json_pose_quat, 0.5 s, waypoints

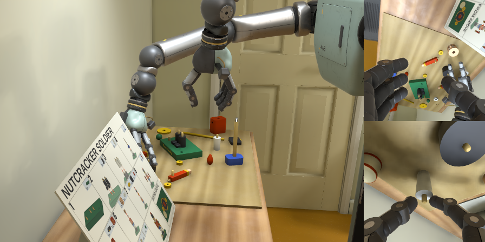R 738 -3 73, 27 31 -91, -76 65 -1, 15, tips 0 -19 144, 23 102 130, 0 14 145, -23 98 133. L 516 180 302, 3 -24 -97, 100 9 1, 45, tips 0 33 145, 23 -30 146, 0 -30 146, -23 -30 146. Base. Camera 668 1179 590, -8 -94 -32, -100 8 2
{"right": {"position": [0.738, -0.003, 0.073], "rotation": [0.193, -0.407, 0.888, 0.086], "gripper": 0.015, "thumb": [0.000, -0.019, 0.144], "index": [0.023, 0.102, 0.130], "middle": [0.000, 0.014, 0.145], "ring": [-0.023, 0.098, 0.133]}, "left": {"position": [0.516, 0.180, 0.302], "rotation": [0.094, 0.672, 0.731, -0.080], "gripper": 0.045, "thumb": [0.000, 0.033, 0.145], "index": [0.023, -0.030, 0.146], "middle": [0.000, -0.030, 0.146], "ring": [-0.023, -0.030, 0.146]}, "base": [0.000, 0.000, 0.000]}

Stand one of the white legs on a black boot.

{"right": {"position": [0.738, -0.003, 0.070], "gripper": 0.003, "thumb": [0.000, -0.011, 0.145], "index": [0.023, 0.103, 0.129], "middle": [0.000, 0.008, 0.147], "ring": [-0.023, 0.102, 0.130]}, "left": {"rotation": [0.093, 0.671, 0.731, -0.080], "thumb": [0.000, 0.032, 0.144]}}
